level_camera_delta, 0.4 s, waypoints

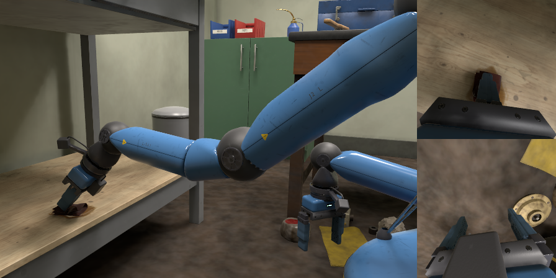R 292 433 851, 0 100 0, 93 0 36, 94. L -348 322 821, -63 76 14, 22 0 97, 0. Camera 590, 0 19 98, 100 -1 0

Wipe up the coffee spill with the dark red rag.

R500500500 L503503517500503500502
